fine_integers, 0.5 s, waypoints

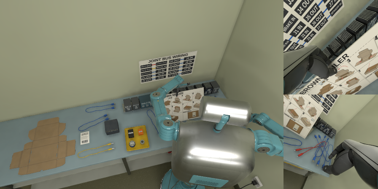R 367 -331 254, 0 4 -100, 99 15 0, 16, tips 15 25 125, 15 69 125, 6 43 75. L 573 182 246, -33 -13 -94, -87 -34 35, 0, tips 15 -35 124, 18 -47 124, 6 -44 72. Base. Camera -454 260 1492, 62 14 -78, 16 -99 -5
36727,-33126,25371,-20277,-23632,-426,1585,1515,2522,12489,1500,6864,12547,623,4350,7456,57282,18177,24631,23380,-15959,-2912,0,1529,-3491,12403,1750,-4669,12415,627,-4374,7185,0,0,0

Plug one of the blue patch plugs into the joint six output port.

36756,-33154,25389,-20277,-23632,-428,1613,1530,2533,12490,1570,6879,12574,601,4308,7388,54309,15454,24571,23371,-15990,-2911,0,1913,-6620,10929,2334,-1825,10736,637,-4374,6743,-48,-12,0
